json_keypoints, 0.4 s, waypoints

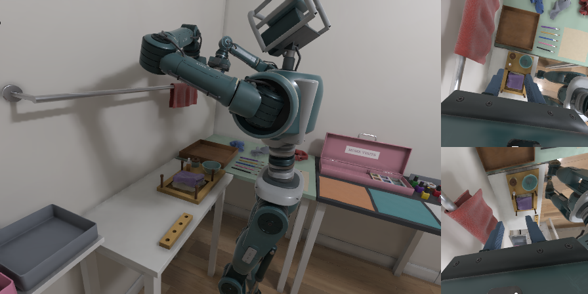R 425 -289 494, 8 35 -93, -99 -4 -10, 46. L 421 -68 492, 8 -44 -89, -100 -2 -8, 44. Base. Camera -58 816 586, 32 -88 -36, -92 -38 10
{"right": {"points": [415.1, -330.6, 605.9, 457.4, -287.4, 497.1, 391.6, -290.3, 490.5]}, "left": {"points": [411.1, -15.1, 599.4, 388.9, -68.8, 489.6, 453.0, -67.5, 494.8]}, "base": [0.0, 0.0, 0.000]}

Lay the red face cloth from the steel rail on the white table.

{"right": {"points": [509.1, -341.0, 642.0, 545.6, -299.2, 530.5, 479.5, -299.9, 528.3]}, "left": {"points": [503.3, -52.8, 637.9, 475.1, -107.3, 529.8, 539.4, -107.3, 532.2]}, "base": [0.0, 0.2, 0.000]}
